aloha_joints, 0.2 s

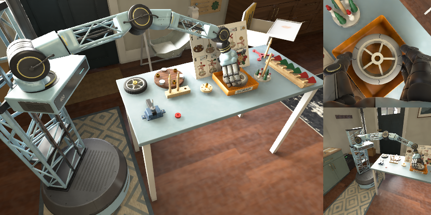R joints -41 81 -36 38 15 45 136, 999 435 59, 49 -13 -86, -26 -97 1, 142, tips 0 -83 177, 30 72 180, 0 83 178, -30 81 178. Torso joints 544. Base. Camera 696 -635 803, -11 70 -70, 99 13 -3
[-0.716, 1.407, -0.627, 0.661, 0.264, 0.791, 2.376, 0.93, 0.000, -0.083, 0.177, 0.030, 0.072, 0.180, 0.000, 0.083, 0.178, -0.030, 0.081, 0.178, 0.544, 0.000, 0.000, 0.000]

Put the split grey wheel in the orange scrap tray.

[-0.715, 1.427, -0.626, 0.652, 0.265, 0.779, 2.385, 0.83, 0.000, -0.069, 0.180, 0.030, 0.072, 0.180, 0.000, 0.071, 0.181, -0.030, 0.070, 0.180, 0.544, 0.000, 0.000, 0.000]
